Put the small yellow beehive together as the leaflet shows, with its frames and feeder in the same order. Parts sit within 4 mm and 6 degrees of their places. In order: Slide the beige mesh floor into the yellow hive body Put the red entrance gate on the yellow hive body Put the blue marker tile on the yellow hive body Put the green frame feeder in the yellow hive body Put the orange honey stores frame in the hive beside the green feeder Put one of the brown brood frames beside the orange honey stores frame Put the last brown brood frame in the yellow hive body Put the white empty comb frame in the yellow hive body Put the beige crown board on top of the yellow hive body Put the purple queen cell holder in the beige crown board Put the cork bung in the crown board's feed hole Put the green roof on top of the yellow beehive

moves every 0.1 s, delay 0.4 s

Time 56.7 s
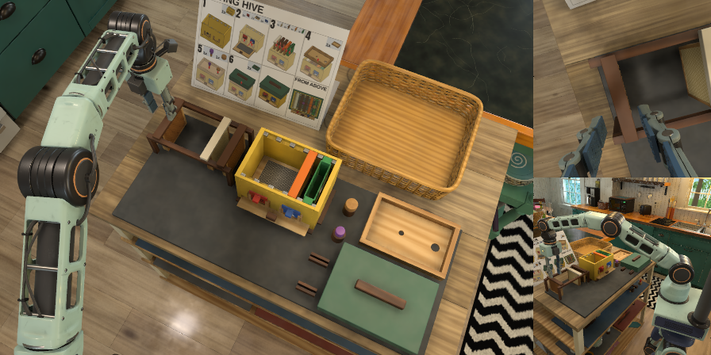C564 R431736415500600500590501456044e418655329

R499519499
R500514499
R500508500
R500504500
hold
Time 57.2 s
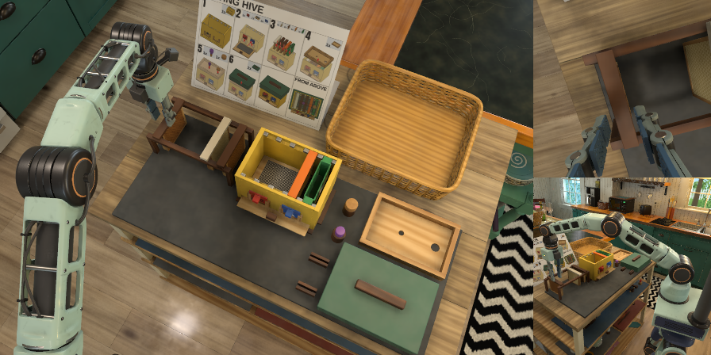C564 R430743414500600500590501456034e418655329

hold
R500500500500500500466
hold
hold
hold
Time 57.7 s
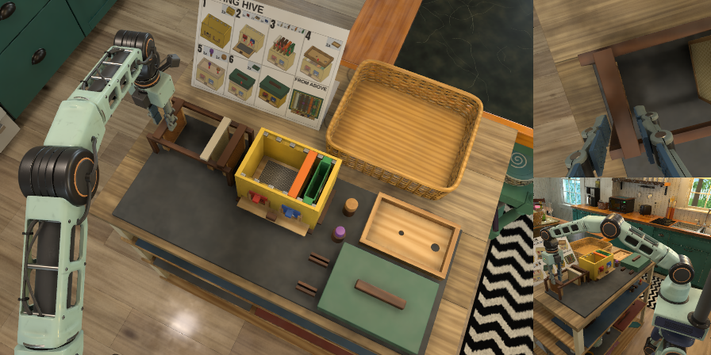C564 R430748414500600500590501456034e418657329

hold
hold
hold
hold
R500483500
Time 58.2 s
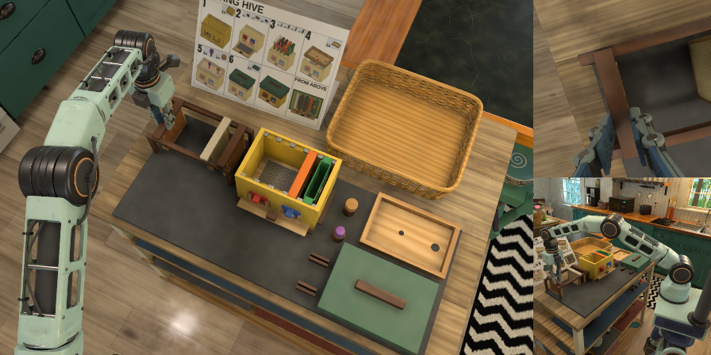C564 R430748414500600500590501456021e418657329

R500466500
R501452500
R503449498
R512451494
R523459488
R535470482
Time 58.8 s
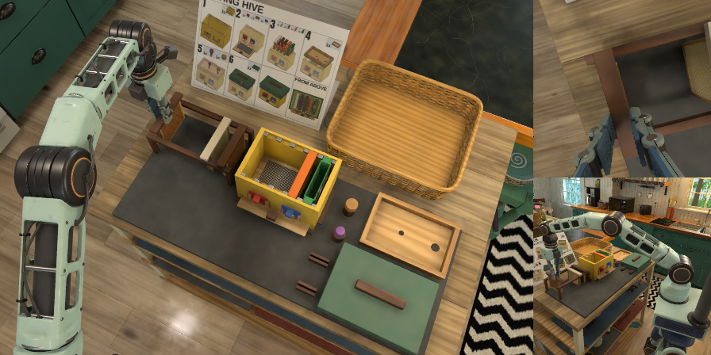C564 R430738414500600501590501457021e418654328

R543481478
R545488476
R547489476500500500500
R546489476
R546489475
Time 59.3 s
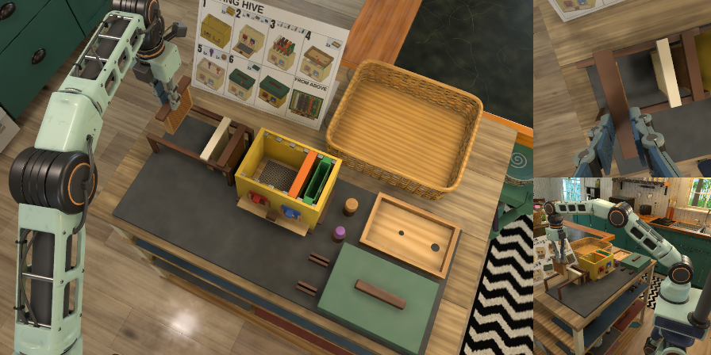C564 R442716407499600501590501457021e422645322

R546489475
R547489476
R547489476
R547489476
R545489476
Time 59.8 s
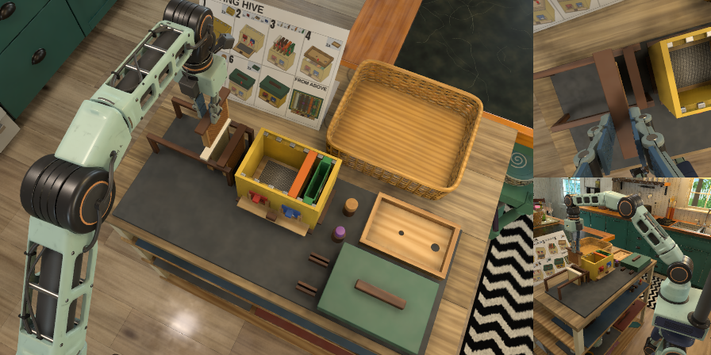C564 R467710394499600501590501457021e433637314

R545490476
R546495476
R544502477
R531522484
R516540491
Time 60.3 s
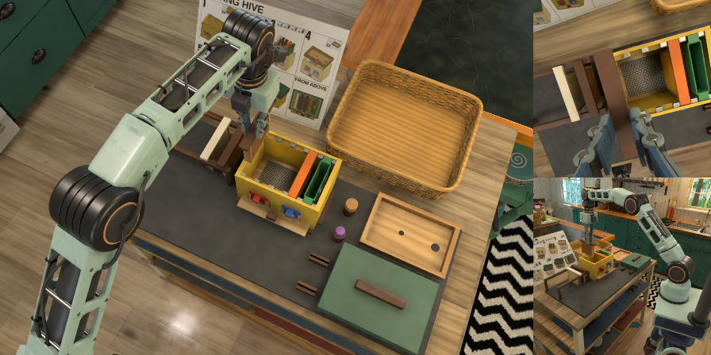C564 R493704381499600501590501457021e444635308

R505549497
R501548500
R499541500
R499532500500500500500
R499521500
